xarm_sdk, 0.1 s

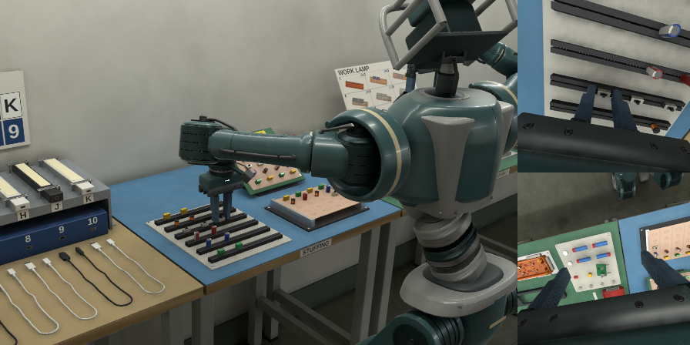R 311 -332 309, 0 0 -100, 0 100 0, 110. L 498 216 26, 0 0 -100, -1 100 0, 26. Base. Camera -688 1099 732, 71 -60 -37, -64 -77 3
right.set_servo_cartesian([311.2, -332.0, 309.3, 180.0, 0.0, 180.0])
right.set_gripper_position(850)
left.set_servo_cartesian([498.4, 216.2, 26.4, 179.9, -0.2, -179.7])
left.set_gripper_position(198)
base.move(0.0, 0.0, 0.0)

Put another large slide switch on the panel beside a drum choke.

left.set_servo_cartesian([498.2, 216.5, 24.9, 179.9, -0.2, -179.7])
left.set_gripper_position(188)
base.move(-0.1, 0.1, 0.0)
